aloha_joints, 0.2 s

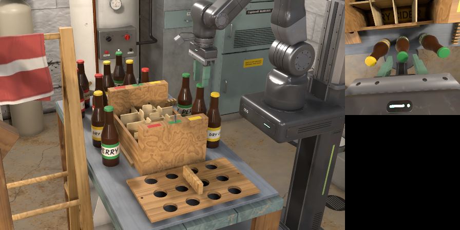R joints -1 17 114 0 49 1, 380 -60 219, 0 0 -100, 0 -100 0, 48. Torso joints 528. Base. Camera 1050 1099 741, -39 -81 -44, -90 43 3
[-0.017, 0.295, 1.982, 0.000, 0.862, 0.020, 0.44, 0.528, 0.000, 0.000, 0.000]

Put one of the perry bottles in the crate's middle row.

[-0.017, 0.351, 2.010, 0.000, 0.778, 0.020, 0.44, 0.528, 0.000, 0.000, 0.000]
